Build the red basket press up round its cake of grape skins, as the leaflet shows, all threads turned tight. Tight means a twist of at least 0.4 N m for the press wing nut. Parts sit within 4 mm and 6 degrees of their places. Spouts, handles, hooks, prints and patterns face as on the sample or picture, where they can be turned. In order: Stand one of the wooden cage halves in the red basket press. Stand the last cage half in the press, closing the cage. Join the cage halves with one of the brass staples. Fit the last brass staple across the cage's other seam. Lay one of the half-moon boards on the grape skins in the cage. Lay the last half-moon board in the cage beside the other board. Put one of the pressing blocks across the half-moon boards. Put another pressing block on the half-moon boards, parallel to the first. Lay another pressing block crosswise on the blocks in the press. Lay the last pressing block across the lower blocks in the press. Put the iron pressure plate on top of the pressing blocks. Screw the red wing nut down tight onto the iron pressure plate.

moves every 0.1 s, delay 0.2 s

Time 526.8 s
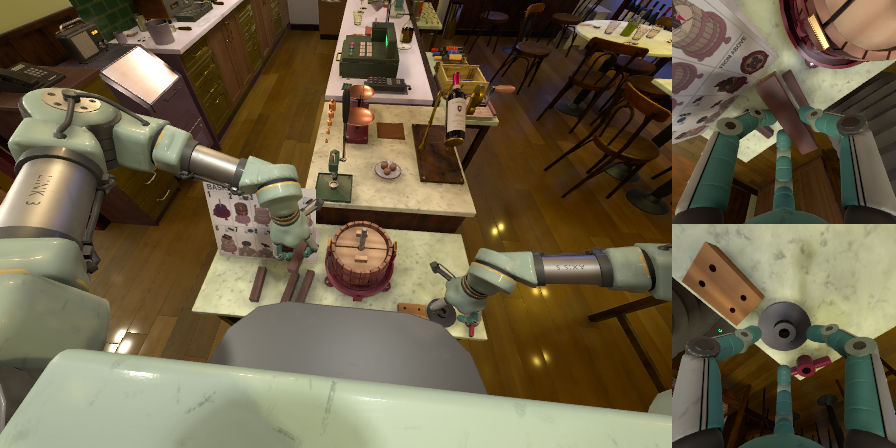C554 R576667302500600500598500522058t500463646i533519646m468519646e629567280 L480632332500600500596500473025t500527647i515491647m485491646e415545330 E505554

L558454507500493499500
L558453507500493499500
L558454507500493499500
L559458507500493499500
L557478506500494499500
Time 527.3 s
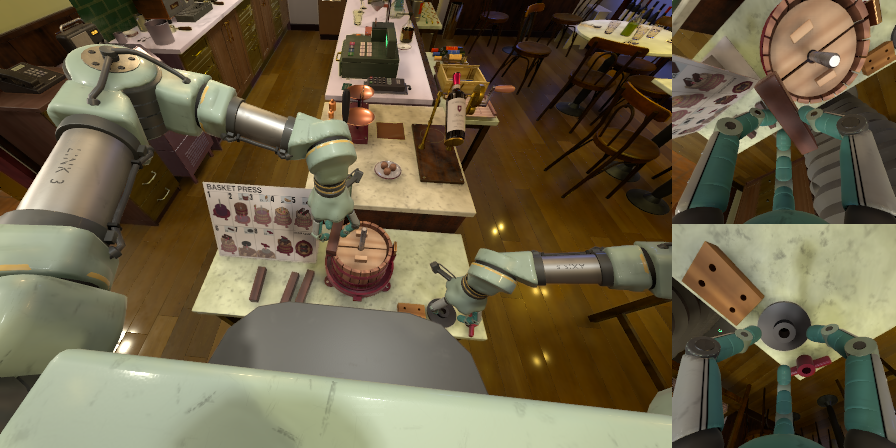C554 R576667302500600500598500522058t500463646i533519646m468519646e629567280 L501616335501600500598499482025t500527647i515491647m485491646e436535333 E505554

L552502506500494500500
L537532504
L521553502500497500500
L507560500
L501557499
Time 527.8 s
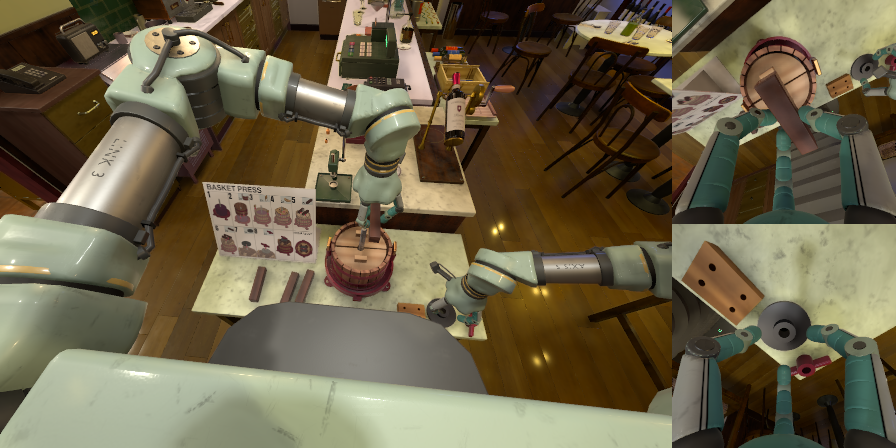C554 R576668302500600500598501522058t500463646i533519646m468519646e628567280 L522614338500600500600500490025t500527647i515491647m485491646e454539334 E505554

L499544499
L499530499
L499516499
hold
hold
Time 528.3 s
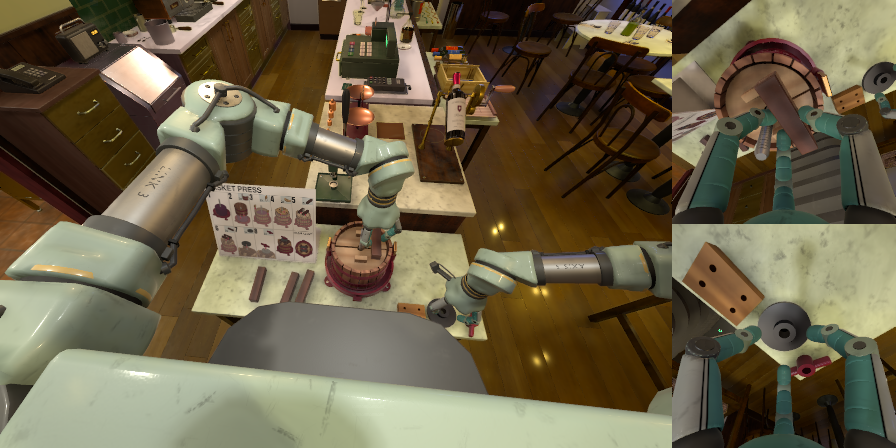C554 R576667302500600500598500522058t500463646i533519646m468519646e629567280 L523634338501600500600499491025t500527647i515491647m485491646e457551334 E505554

hold
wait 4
L498498499
hold
hold
hold
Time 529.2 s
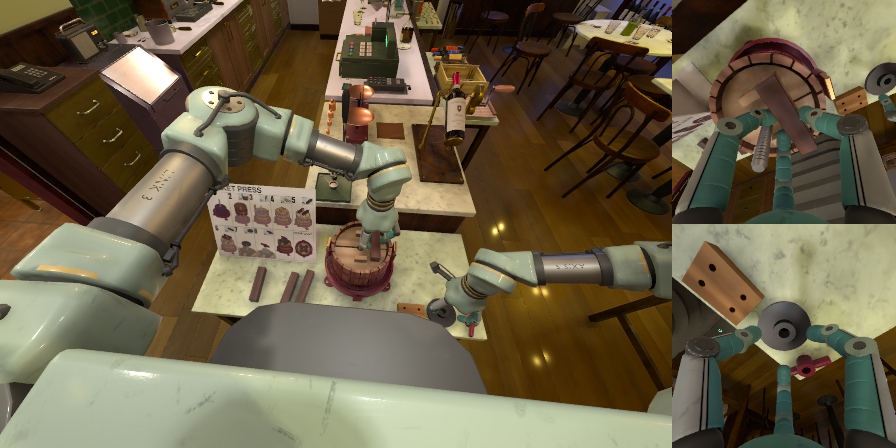C554 R576667302500600500598500522058t500463646i533519646m468519646e628567280 L523635338501600500600499491025t500527647i515491647m485491646e456551334 E505554

L499502499500500498500
L499505500500500497500
L498509500
L498510499
L497511499
L497510499
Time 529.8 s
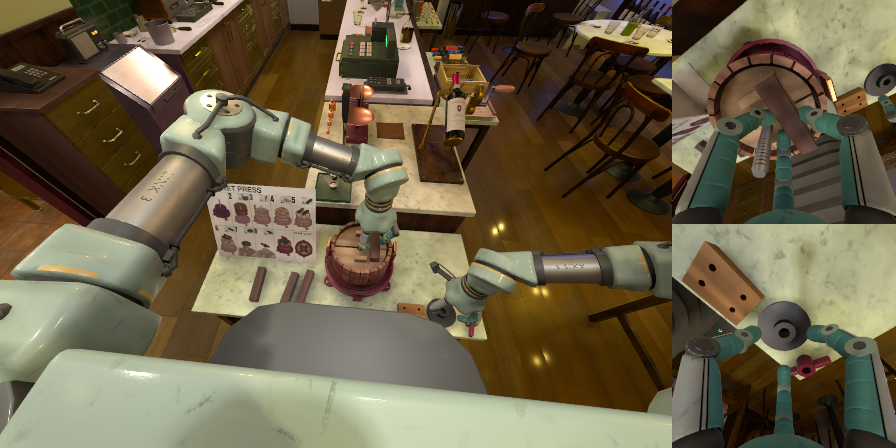C554 R576667302500600500598500522058t500463646i533519646m468519646e628567280 L523637338503600500600497491025t500527647i515491647m485491646e455554334 E505554

L497508499
hold
L498502499
hold
hold
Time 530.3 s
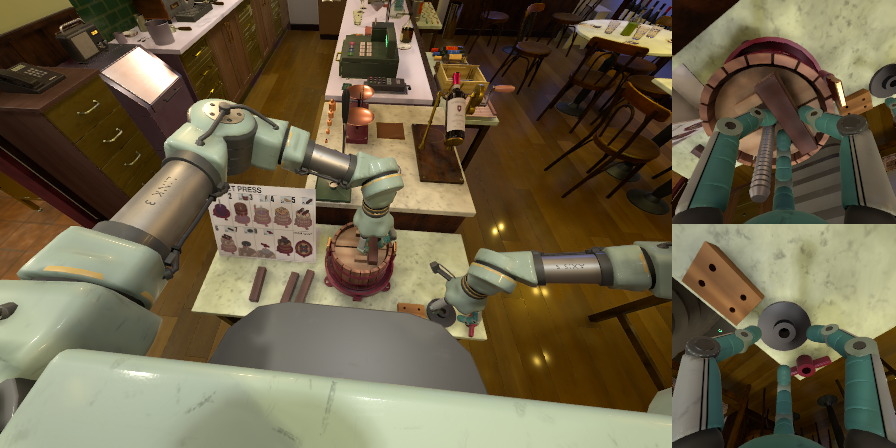C554 R576667302500600500598500522058t500463646i533519646m468519646e628567280 L522641338503600500600497491025t500527647i515491647m485491646e455556334 E505554

hold
Lt500508500i504498500m496498500
Lt500513500i507496500m493496500
Lt500516499i510494500m491494500
Lt500506499i504497500m496497500
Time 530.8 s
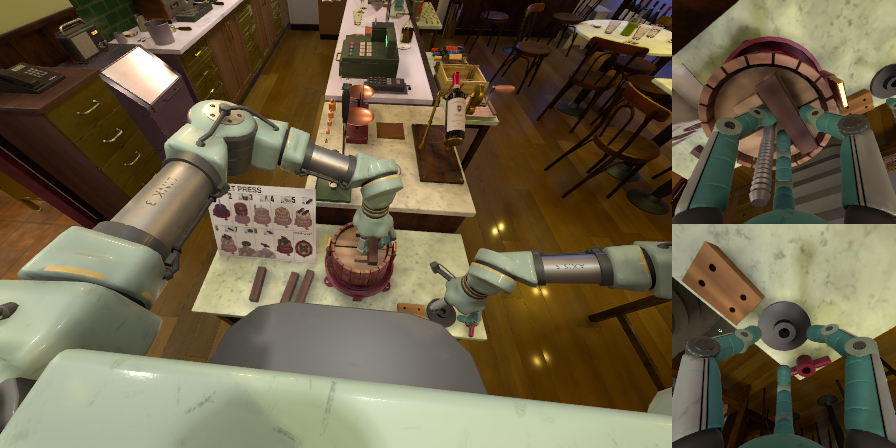C554 R576667302500600500598500522058t500463646i533519646m468519646e628567280 L522641338503600500600497491033t500533647i517490646m483490646e455556334 E505554

Lt500496500i499501500m501501500
Lt500492500i496503500
Lt500493500m503503500
Lt500496500
hold
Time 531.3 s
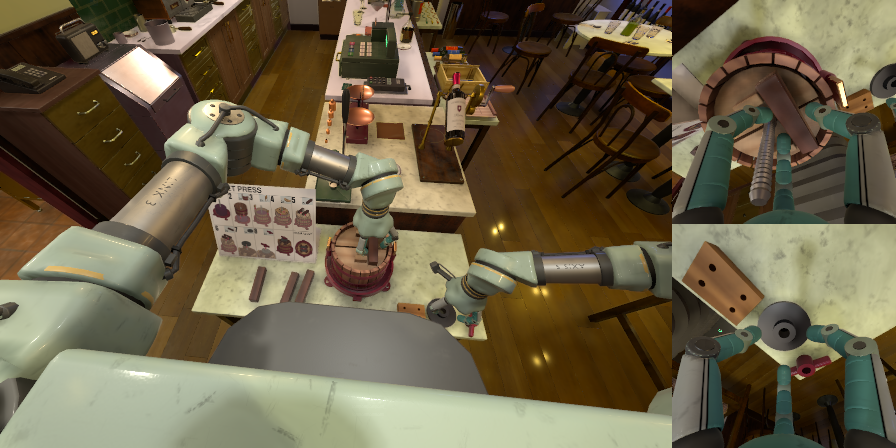C554 R576667302500600500598500522058t500463646i533519646m468519646e628567280 L522641338503600500600497491037t500534646i519489646m481489646e455556334 E505554

Li499500500
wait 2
L499490499
L499480499
L499463499
L498449499
L493440495
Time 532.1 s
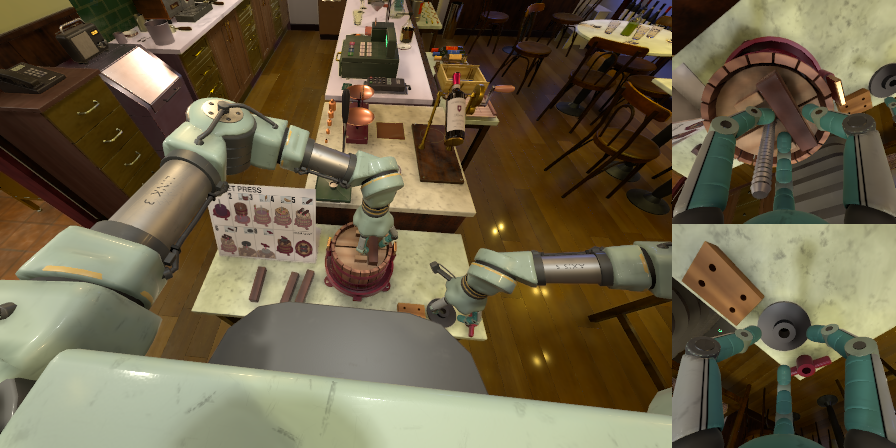C554 R576667302500600500598500522058t500463646i533519646m468519646e628567280 L522638338503600500600497491033t500532646i518489646m482490646e454553334 E505554

L487439490
L473459479
L460483472
L449508471
L443522475
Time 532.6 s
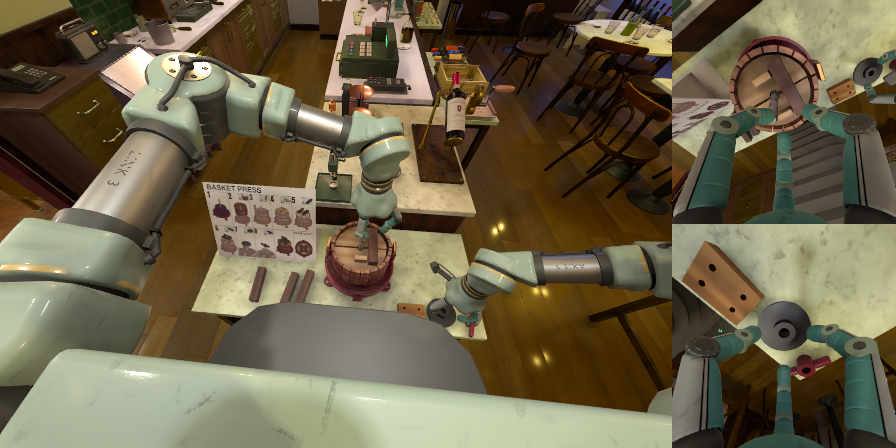C554 R576667302500600500598501522058t500463646i533519646m468519646e628567280 L517618334503600500600497491033t500532646i518489646m482490646e445539334 E505554

L440530481499500501500
L439532487
L439533491
L438534494500500501500
L438533495
